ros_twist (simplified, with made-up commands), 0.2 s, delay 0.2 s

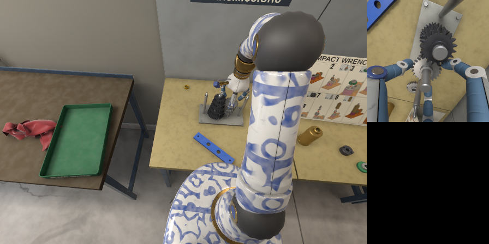R 515 6 822, -2 0 -100, 98 -17 -2, 60, tips 0 -39 146, 32 18 146, -33 20 147. Base. Camera 7 159 1454, 50 6 -86, 12 -99 0

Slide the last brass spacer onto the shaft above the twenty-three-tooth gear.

twist: {linear: {x: 0.000, y: 0.000, z: 0.000}, angular: {x: 0.00, y: 0.00, z: 0.00}}
gripper: {position: 0.070}
thumb: {thumb_x: 0.000, thumb_y: 0.000, thumb_z: 0.000}
index: {index_x: 0.000, index_y: 0.000, index_z: 0.000}
middle: {middle_x: 0.000, middle_y: 0.000, middle_z: 0.000}
cmd_vel: {linear: {x: 0.000, y: 0.000}, angular: {z: 0.00}}
